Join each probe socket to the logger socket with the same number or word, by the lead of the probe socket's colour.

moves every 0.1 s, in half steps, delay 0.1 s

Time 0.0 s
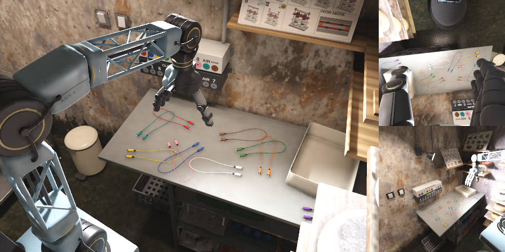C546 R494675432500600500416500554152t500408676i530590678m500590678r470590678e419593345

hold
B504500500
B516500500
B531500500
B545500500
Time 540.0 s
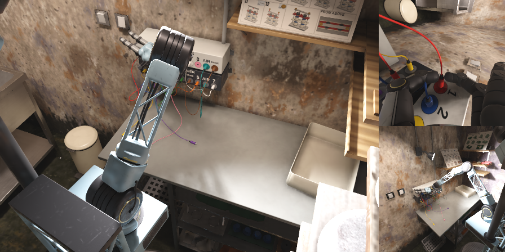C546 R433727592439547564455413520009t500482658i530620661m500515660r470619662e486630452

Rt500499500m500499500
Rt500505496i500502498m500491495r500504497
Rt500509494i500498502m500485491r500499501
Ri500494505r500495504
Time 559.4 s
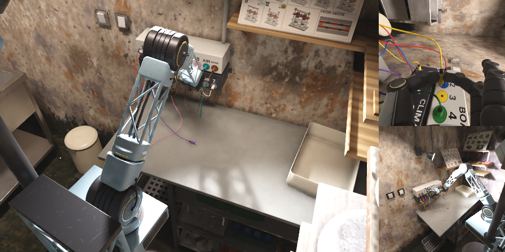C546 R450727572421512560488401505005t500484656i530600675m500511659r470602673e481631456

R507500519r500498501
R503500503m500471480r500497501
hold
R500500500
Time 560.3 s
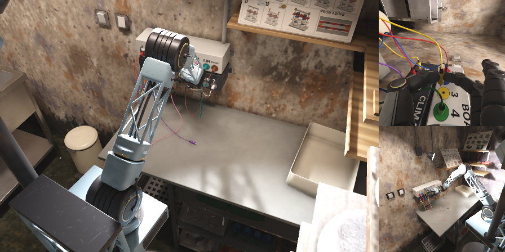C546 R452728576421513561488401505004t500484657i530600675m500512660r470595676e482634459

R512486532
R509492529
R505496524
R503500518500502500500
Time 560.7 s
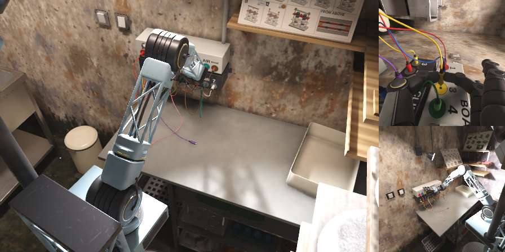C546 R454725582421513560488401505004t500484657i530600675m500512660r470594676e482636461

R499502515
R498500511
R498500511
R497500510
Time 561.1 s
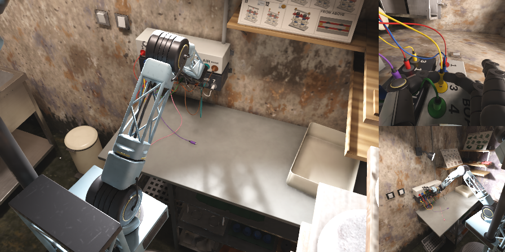C546 R454726585422512561488401505004t500484657i530600675m500512660r470594676e482637462

R499500509
R503498507
R507498508500502500500
R511498506502504499500
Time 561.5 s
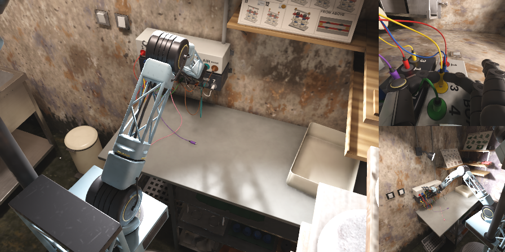C546 R454726586422512561488401505004t500484657i530600675m500512660r470594676e482638463

R515498505502506499500
R517498506502506499500
R516498507499504498500
R514498508
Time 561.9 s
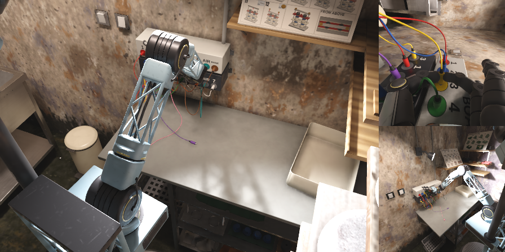C546 R455725586424512564488401504004t500484657i530600675m500512660r470594676e482637462

hold
hold
R506500504
R499500503
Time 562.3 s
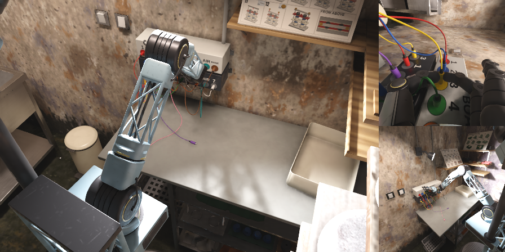C546 R456725586425513565488401505004t500484657i530600675m500512660r470594676e482637462

R498500501t500512493i500506496m500479486r500508497
Rt500502498i500513492m500495495r500516491
Rt500494501i500522485m500507500r500522487
Rt500493501i500519486m500509500
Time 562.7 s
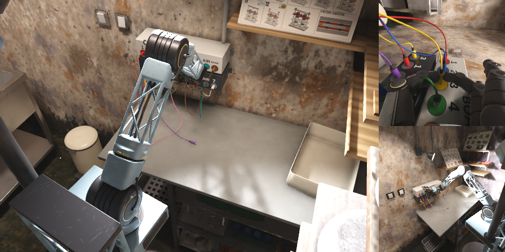C546 R455725586425513565487401505005t500484657i530605672m500512660r470601673e482636462

Rt500493501i500510492m500510501r500513491
Rt500494501i500505496m500506501r500510493
Ri500505496m500501500r500508494
hold
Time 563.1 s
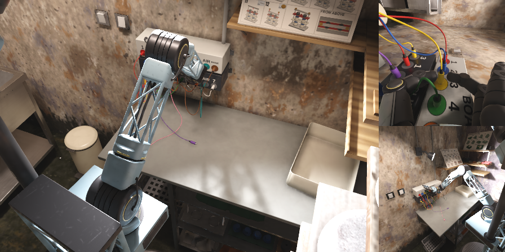C546 R455725587425513565487401505022t500477658i530620661m500522660r470620661e482636462

Ri500502498
hold
Rt500501500i500502498
Ri500503497
Rt500502500
R495500493500504500500
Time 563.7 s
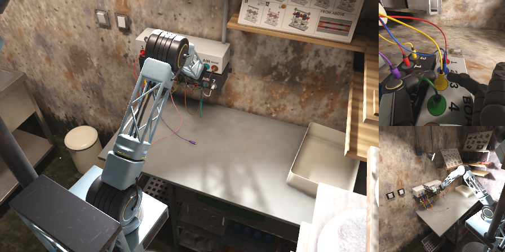C546 R455725586425513565487401505022t500475658i530622659m500521660r470624657e482636462

R490500487500506500500t500502500
R489498483500506500500
R492498486499506498500
R495500491497504499500
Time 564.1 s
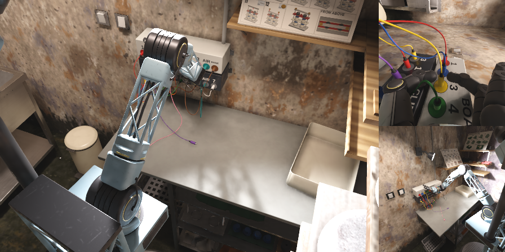C546 R454726584427512568488401505021t500477658i530622659m500521660r470624657e481634460

hold
hold
Rt500501500i500502498m500498500
Rt500505500m500495500
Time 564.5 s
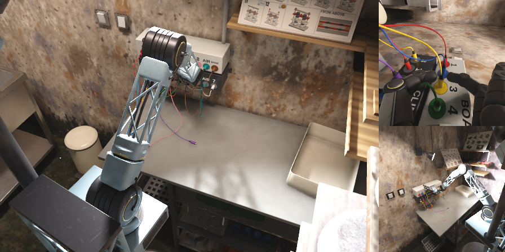C546 R453726583429513569488401507020t500477658i530622659m500521660r470624657e480633459

hold
Ri500503497m500495500
Rt500504500m500495500
Rm500495500
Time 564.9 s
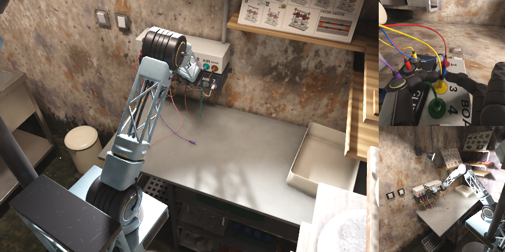C546 R453726583428513569488401507012t500481658i530621660m500516660r470624657e480633459

Rt500504500m500495500
Rt500499499m500495500
Rt500500499m500499500
Rt500506496i500502498m500491495r500498501
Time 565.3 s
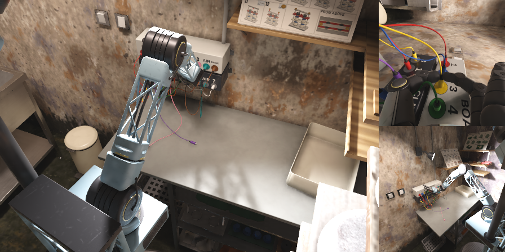C546 R453726583428513569488401507005t500484659i530621661m500511660r470624657e480633459

Rt500512494i500498501m500484490r500495504
Rt500515491i500495504m500479485r500492507
Rt500513493i500493505m500481488r500492506
Rt500509496i500493505m500486492r500492506
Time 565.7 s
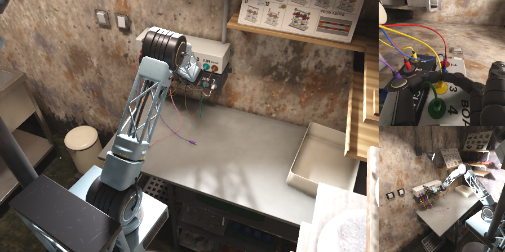C546 R453726583428513569488401507001t500485657i530616665m500509659r470617664e480633459

Rt500508496m500487493
Rr500494504
Ri500502499m500486492r500497502
hold
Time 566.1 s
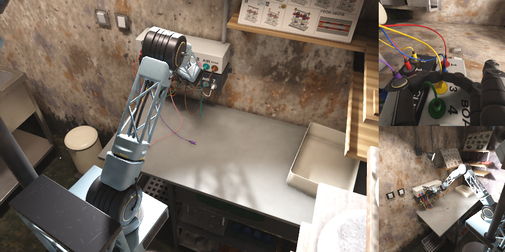C546 R453726583428513569488401507001t500486657i530606672m500510660r470609670e480633459

Rr500499500
hold
R500498500
Rr500495502
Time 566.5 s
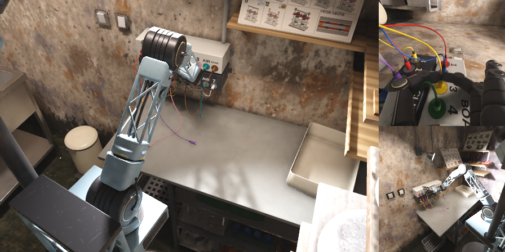C546 R453726583428513569488401507001t500486657i530608670m500509660r470606671e480633459

Rr500494503
Rr500493503
Rr500493503
R503498501
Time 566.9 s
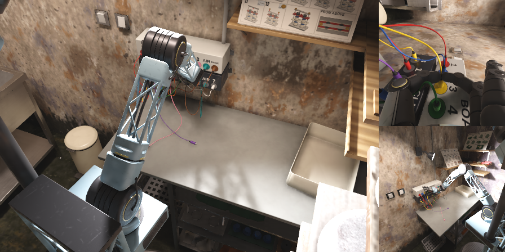C546 R453726583428513569488401507001t500486657i530608670m500509660r470600674e480633459

R510496498
R513496499t500509495m500485491r500498501
R512498504t500511494m500482489
R510498509t500513492m500479486
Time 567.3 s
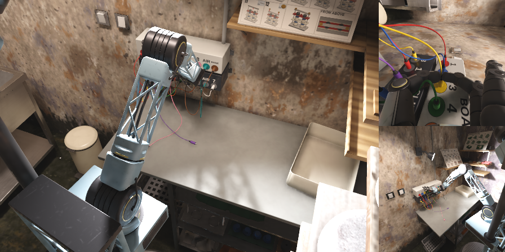C546 R454725583428513568488401507001t500485657i530608670m500510660r470596676e480632458

R511498511t500515491m500477484
R511500513t500517490m500474482
R511500511t500519488m500472479
R511498513
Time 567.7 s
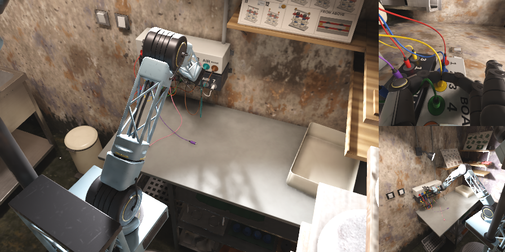C546 R455725584428513568488401507000t500486657i530608670m500509660r470595676e481633459

R513498516
R514498518
R515498522
R516498524
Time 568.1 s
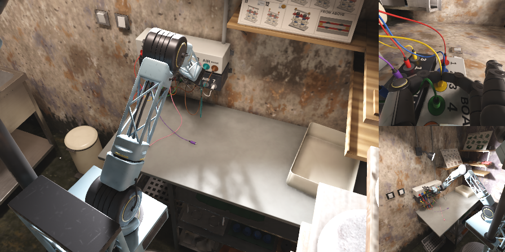C546 R455725584428513568488401507000t500486657i530608670m500509659r470595676e481634459

hold
hold
R507498512
R500498504500500500500t500518489m500473480
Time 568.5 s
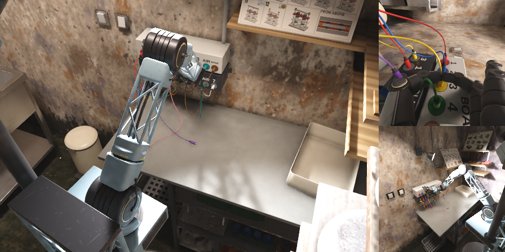C546 R455725584428513568488401507000t500486657i530608670m500509659r470595676e481634459

R499498503t500512493i500504497m500481487r500508496
R499498503t500499498i500507495m500499496r500517491
R501498504t500490502i500514489m500512501r500525485
Rt500489502i500513490m500514501
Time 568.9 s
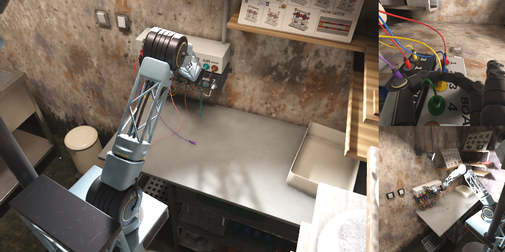C546 R455725584428513569488401507001t500485657i530611668m500509659r470601673e481633459

Rt500489502i500510492m500515502r500515488
Rt500492501i500505496m500507501
Rt500494500i500503497m500502500
Rm500499500
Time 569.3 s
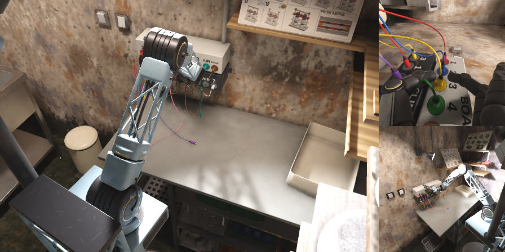C546 R455725585428513568488401507026t500474658i530623658m500524660r470622659e481633459

Rt500498500
Rt500500499
Rt500501500
Rt500502500
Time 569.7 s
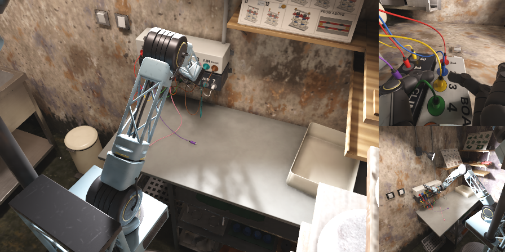C546 R455725584428513568488401507029t500471658i530625657m500523660r470624657e481633459

Rm500498500
R502500495t500505500
R505500492502500499500t500504499i500498502m500494498r500498502
Rt500501500i500500501m500499500r500501500
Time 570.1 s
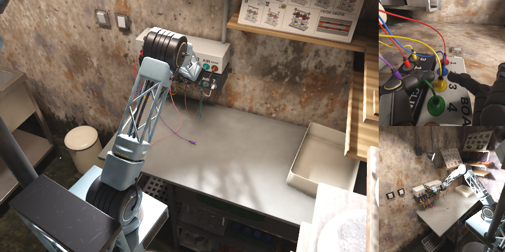C546 R455725584428513568488401507025t500473658i530625657m500522660r470624657e481633459

Rt500503500m500496500
Rt500504500m500496501r500501500
R499498498
Rt500505500i500501499m500495500
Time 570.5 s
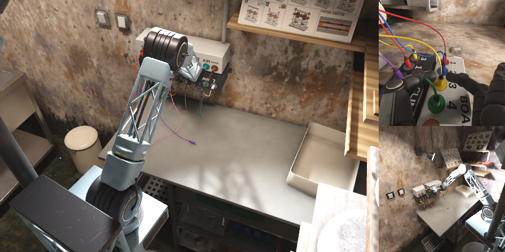C546 R455725583428513569488401506018t500476658i530624658m500518660r470626656e481633459

Rt500504500m500495500
Rt500504500m500495500
Rt500504500m500495500
R500500500t500504500m500495500
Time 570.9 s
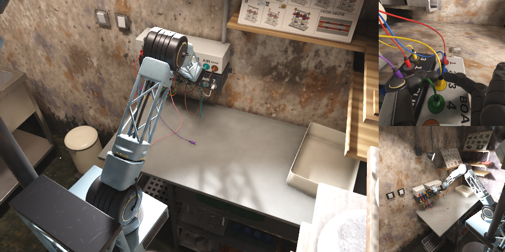C546 R455725583428513569488401506008t500481658i530623659m500512660r470623659e481633458

Rt500505500m500495500
Rt500502498m500497498
Rt500509495i500499501m500486491r500499501
Rt500512493i500494505m500481488r500494505
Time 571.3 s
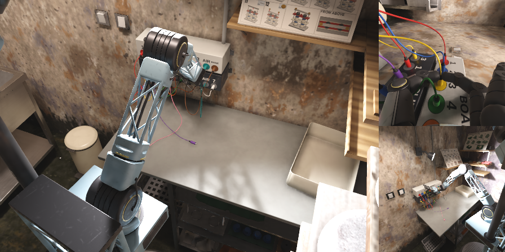C546 R455725583428513569488401506003t500484659i530623659m500509661r470623659e481633458

Rt500510495i500490508m500485491r500490508
Rm500485491
Rt500510494i500492506m500484490r500492506
Rt500511493i500492505m500482489r500492505
